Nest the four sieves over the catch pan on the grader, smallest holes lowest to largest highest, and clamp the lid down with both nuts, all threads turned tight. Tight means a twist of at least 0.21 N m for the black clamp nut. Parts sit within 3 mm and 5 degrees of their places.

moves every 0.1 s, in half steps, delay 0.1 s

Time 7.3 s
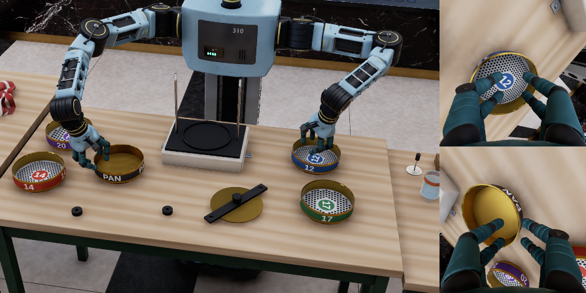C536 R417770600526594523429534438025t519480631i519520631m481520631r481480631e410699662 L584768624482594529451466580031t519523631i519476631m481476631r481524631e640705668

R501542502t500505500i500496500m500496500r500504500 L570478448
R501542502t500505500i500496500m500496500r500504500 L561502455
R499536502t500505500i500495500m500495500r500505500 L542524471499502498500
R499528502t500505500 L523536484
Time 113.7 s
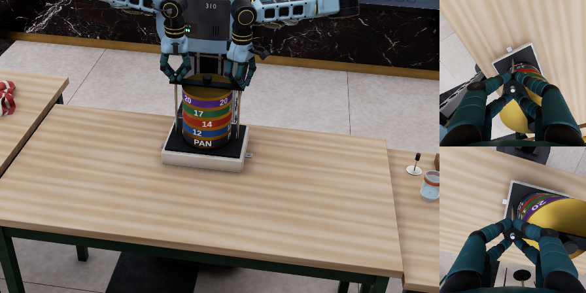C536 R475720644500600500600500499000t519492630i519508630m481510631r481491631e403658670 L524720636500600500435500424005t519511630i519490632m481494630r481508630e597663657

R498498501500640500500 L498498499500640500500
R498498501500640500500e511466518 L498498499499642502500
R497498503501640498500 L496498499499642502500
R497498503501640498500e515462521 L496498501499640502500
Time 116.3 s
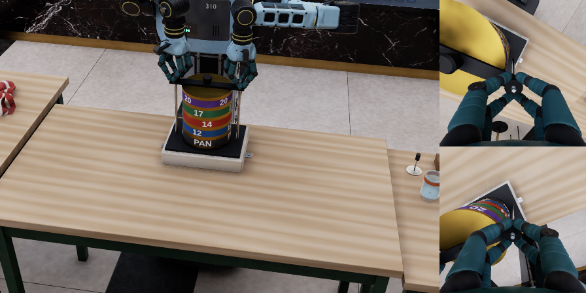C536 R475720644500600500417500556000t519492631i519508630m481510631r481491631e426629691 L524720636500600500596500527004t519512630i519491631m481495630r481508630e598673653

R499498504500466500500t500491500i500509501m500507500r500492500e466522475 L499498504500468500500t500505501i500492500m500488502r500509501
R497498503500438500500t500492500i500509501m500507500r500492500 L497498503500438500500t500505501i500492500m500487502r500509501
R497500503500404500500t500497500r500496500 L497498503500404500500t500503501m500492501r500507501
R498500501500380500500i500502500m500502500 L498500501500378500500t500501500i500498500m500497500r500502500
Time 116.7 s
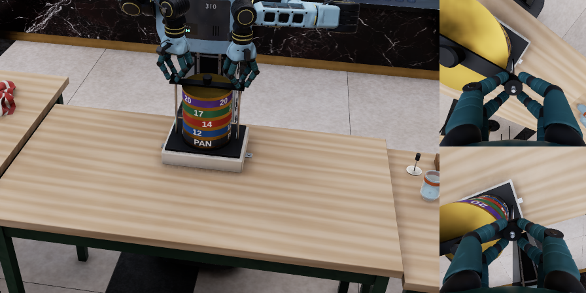C536 R475719644500600500409500542017t519483631i519516631m481516631r481484631e422632689 L524720636499600500591500542016t519517631i519485631m481485631r481516631e598673653

R499500502500366500500 L499500502500364500500e499486504
R499498502498362499500i500499500 L499500502500360500500t500499500m500501500r500499500
R499498502501360498500 L499498504500360500500
R497500503501360498500e467542471 L499498504500360500500e498486506
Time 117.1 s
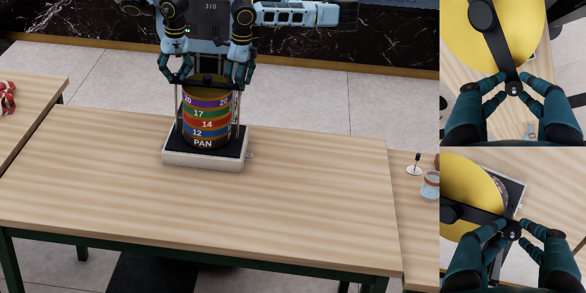C536 R475720644500600500405500470020t519482631i519518631m481518631r481482631e414638682 L524720636500600500538500592019t519518631i519482631m481482631r481518631e598671653

R498500501500360500500 L499498502500360500500
R499500502500360500500 L499498502500360500500
R499498502500360500500e478538475 L501498502498360499500e498486506
R499500502500362500500 L499498504498360499500
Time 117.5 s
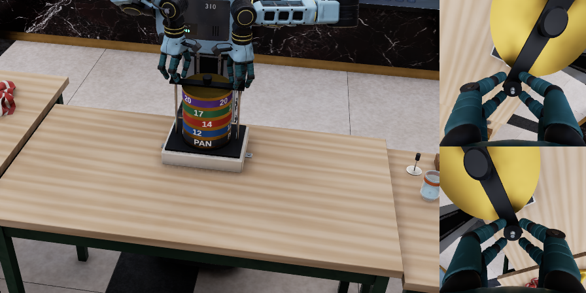C536 R475720644500600500457500410019t519482631i519517631m481518631r481482631e409645678 L524720636499600500459499591018t519517631i519482631m481482631r481518631e598669654

R499500502500362500500e483534480 L499498504498360499500
R499500504500360500500 L499498504500360500500
R499500502500360500500e487536481 L499500502500360500500e496482505
R499500502500360500500 L499500502500360500500
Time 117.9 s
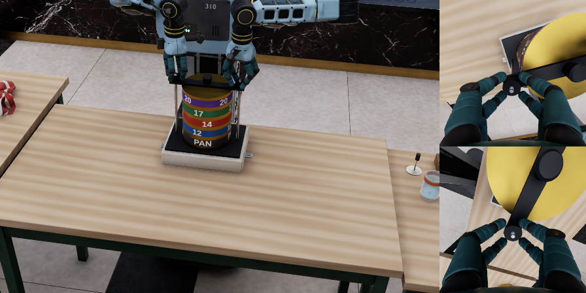C536 R475720644500600500535500406019t519482631i519517631m481518631r481482631e406651674 L524720636500600500406500533018t519517631i519482631m481482631r481518631e598667655

R499500502500360500500e491532483 L499500502500360500500
R499500502500360500500 L499498502500360500500
R499498504500360500500 L499498502500360500500
R499500504500360500500e494530486 L499498502498360499500e494480507
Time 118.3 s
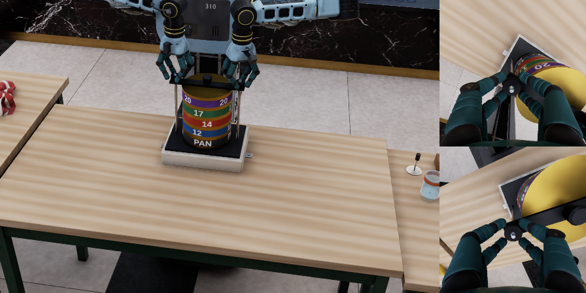C536 R475720644500600500592500462019t519482631i519517631m481518631r481482631e404657671 L524720636499600500411500454018t519517631i519482631m481482631r481518631e598664656

R499500502500360500500 L499500502500360500500
R499500502500360500500 L499498502500360500500
R499498502500360500500e497528489 L499498504500360500500e494480507
R499500502500360500500 L499498502500360500500
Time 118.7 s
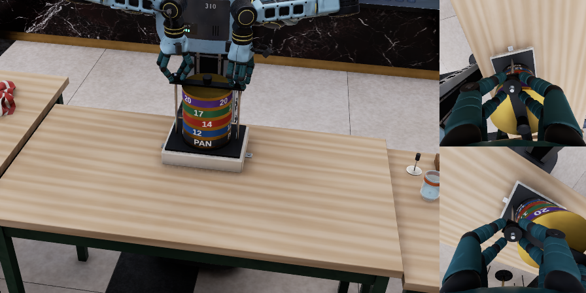C536 R475720644500600500595500531019t519482631i519517631m481518631r481482631e402663669 L524720636499600500463500407018t519517631i519482631m481482631r481518631e597662658

R499500502500360500500e498522491 L499500502501358498500
R499500504500360500500 L499500502500358500500
R499500504498360499500e499514496 L499500502500360500500e491476510
R499498502498360499500 L499498502500360500500
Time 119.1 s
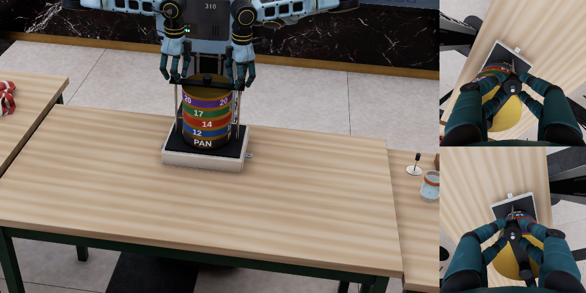C536 R475720644500600501533499594019t519482631i519517631m481518631r481482631e402667667 L524720636500600500552500414018t519517631i519482631m481482631r481518631e596659659

R499500502498360499500e499514496 L499498504500360500500
R499500502500376500500 L499498504500376500500
R498500501500404500500 L499500502500404500500
R499498502500438500500 L500498500500440500500
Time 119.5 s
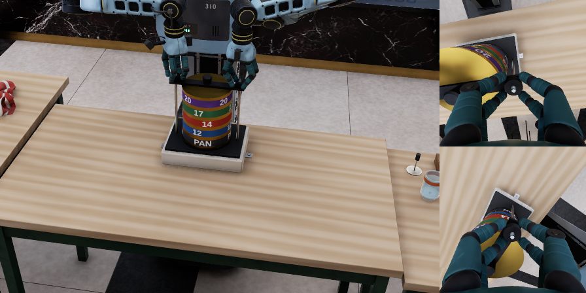C536 R475720644500600500455500589019t519482631i519517631m481518631r481482631e402669666 L524720636500600500597500477018t519517631i519482631m481482631r481518631e595655661

R499498502 L499500502500468500500
L499498502
hold
hold
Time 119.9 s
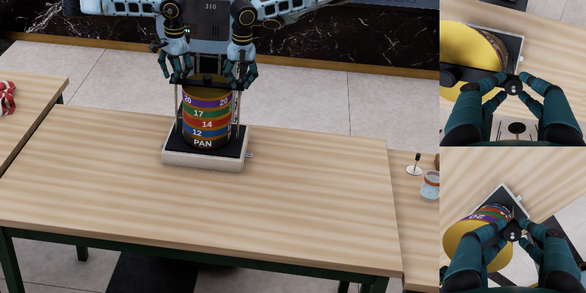C536 R475720644500600500433500574019t519482631i519517631m481518631r481482631e402671665 L524720636499600500600501504018t519517631i519482631m481482631r481518631e595654662

R499500502500502500500t500504500i500495500m500496500r500505500 L499498502500504500500t500494500i500505500m500506500r500495500
R499498502500508500500 L499498502500508500500
R499498502500524500500t500504500i500495500m500496500r500505500 L499498502500524500500t500494500i500505500m500506500r500495500
R499498504500546500500t500504500i500495500m500496500r500505500e499488504 L499498502498546499500t500500499i500505500m500506500r500495500
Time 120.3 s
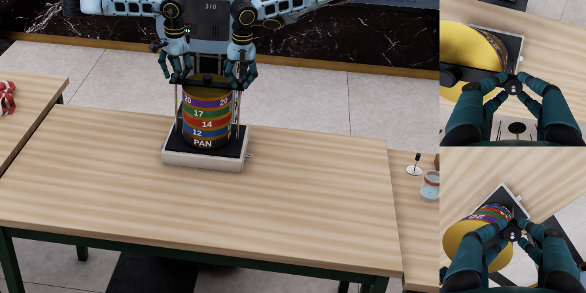C536 R475720644500600501434500575013t519485631i519514631m481515631r481485631e402671665 L524720636499600500600501503012t519514632i519485631m481486631r481515631e595654662

R497500503500580500500t500504500i500495500m500496500r500505500 L497498503500582500500i500505500m500506500r500495500
R498500501500610500500t500504500i500495500m500496500r500505500 L498500501500612500500i500503500m500506500r500495500e501514490
R499498502500632500500t500499500i500495500m500496500r500499500e502476509 L498500501500632500500t500498500i500502499m500502499r500498499
R498498501500640500500t499500500i500498499m500499500r500502499 L499500502500638500500t500494499i500507497m500504498r500495498
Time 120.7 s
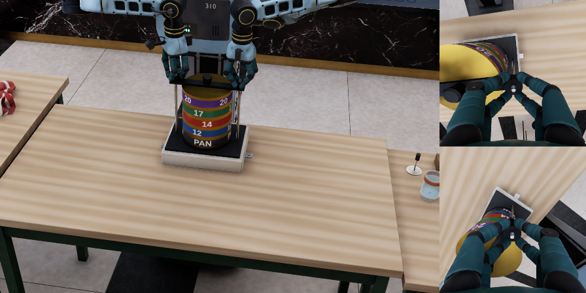C536 R475720644500600501467500594004t519489631i519509631m481511631r481490631e402669666 L524720636499600500593501464009t519513631i519489632m481492632r481510632e596656660

R498498501500642500500t500504499i500494497m500495498r500506497e503470511 L499498502500642500500t500493497i500511495m500508495r500491495
R498500501500642500500t500508497i500491495m500492496r500512495 L499500502500642500500
R498500501500644500500m500491496r500510496 L498498501498644499500t499494498i500511496m500508496r500491496
R497498503500644500500i500490496m500491496e505470512 L498498501498642499500e503516490
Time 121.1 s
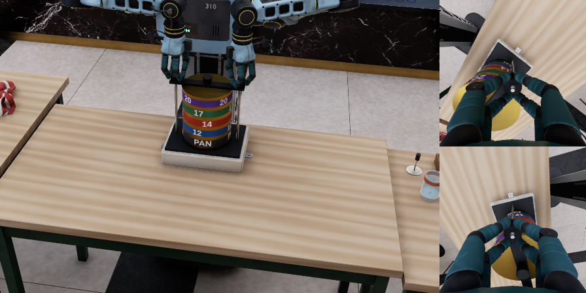C536 R475720644500600500537500593003t519490631i519508631m481510631r481491631e402664668 L524720636499600501547501412004t519510630i519489631m481494630r481508630e597659659

R497498503500644500500r500509496 L498498501500642500500
R497498503500642500500e508466515 L498498501500642500500
R498498501500642500500 L498498501500644500500
R498498501500642500500e510466515 L498498501500644500500e502514494
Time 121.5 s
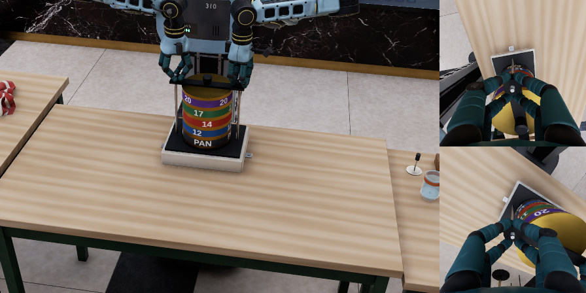C536 R475720644500600500594500535000t519492630i519507631m481510630r481492630e403660670 L524720636500600500467500405003t519509630i519489631m481494630r481507630e597662657

R497498503500642500500 L498498501500642500500
R497498503500642500500e511464518 L498498499500642500500
R497498503500642500500 L498498499499642502500
R497498503500644500500e515462519 L498496499499644502500
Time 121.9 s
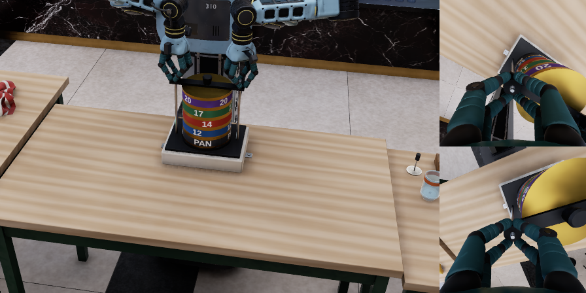C536 R475720644500600500584500446000t519492630i519507631m481510630r481492630e405654672 L524720636500600501405500470003t519509630i519489631m481494630r481507630e597665656

R497498503500644500500 L496496499499644502500
R497498503500644500500e518460524 L496498499500642500500e500510494
R497498503500642500500 L496498499500642500500
R497496503500638500500 L496496501500638500500
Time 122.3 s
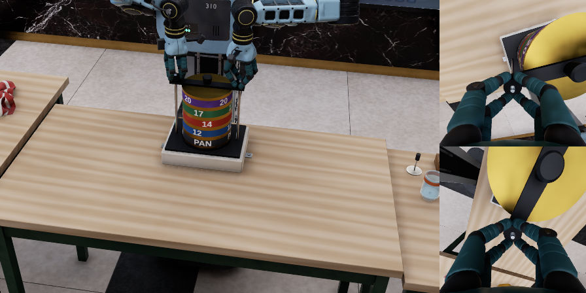C536 R475720644500600500517501401000t519492630i519507631m481510631r481493630e407648676 L524720636500600500414500550003t519509630i519490631m481494630r481508630e598668655

R497496503498612499500e519468520 L496496501500612500500
R497496503498580499500 L494496500500580500500
R497496503498546499500t499503499i500493497m500493497r500506497 L494496500500546500500
Rt499504499i500492496m500492497r500507497
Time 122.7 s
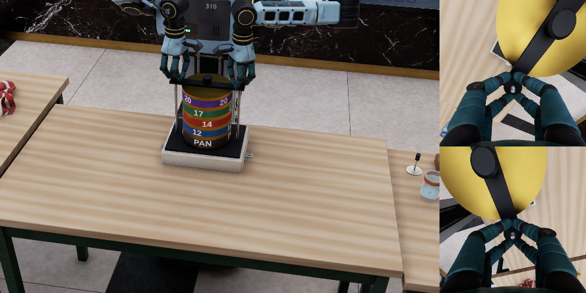C536 R475720644500600500455500411000t519492630i519506630m481509630r481494630e410643679 L525720636500600500460500592002t519508630i519490631m481495630r481508630e598670654

R497500503500492500500 L497498503500492500500
hold
Rr500508497
hold
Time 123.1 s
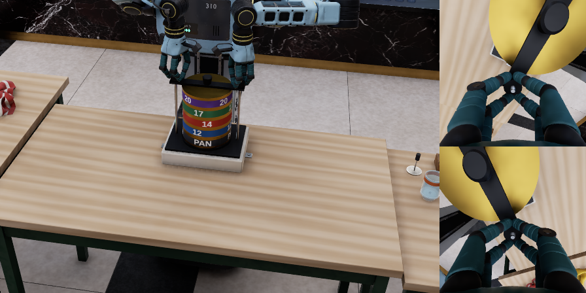C536 R475720644500600500448500415000t519492630i519506630m481509630r481494630e410642679 L525720636500600501468499595000t519508630i519491631m481496630r481508630e598670654

hold
R497498503500498500500i500493497r500507497 L497498503500496500500t499498499i500509496m500506497r500492497
R497498503500494500500t500496500i500502499m500502499r500498499 L497496503500492500500t499505500i500500498m500497500r500501499
R497498503500480500500t500486501i500514501m500513501r500486501 L497496503498476499500t499514501i500488500m500484501r500513501
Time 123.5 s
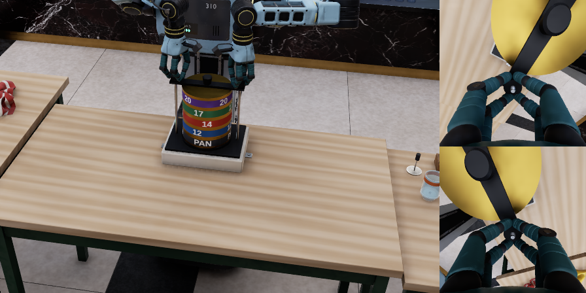C536 R475720644500600500449500414000t519492630i519506631m481508630r481494630e410642679 L525720636500600501467499594001t519508630i519491631m481496630r481508630e598670654

R497498503500466500500t500482501i500520501m500518501r500481501 L497496503498460499500t499518501i500483500m500479501r500518501
R497498503500462500500t499484501i500521501m500518501r500480501 L497496503498452499500t500516501i500483500m500478501r500519501
R498500501500464500500t500492500m500510500 L498500501500454500500t500508500i500490500m500487500r500510500
R499500502500466500500i500505500m500504500r500495500 L499500502500458500500t500502500i500496500m500495500
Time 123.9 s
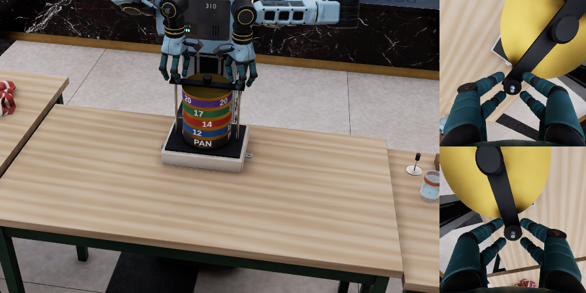C536 R475720644500600500463500407031t519476631i519523632m481523631r481478631e409644678 L524720636500600500450500587032t518525631i519477631m481478631r481523631e598670654

R499500502500468500500e497506497 L499500502500460500500
R499500504500470500500i500499500m500499500r500501500 L501498504500462500500
R495498503498470499500t500501500 L500498506500464500500e499490504
R491498503500470500500 L502498509500464500500
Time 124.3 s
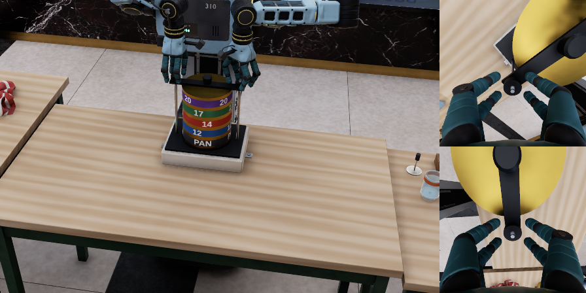C536 R475720644500600500479500402039t519473631i519528631m481527631r481473631e409645677 L524720636500600500433500574038t519527631i519473631m481473631r481527631e598670654

R487498502500470500500 L505500512501464498500
R481500501500470500500 L506500516501464498500
R479500500500470500500 L506500521500464500500
R480500498500472500500 L504498520498464499500
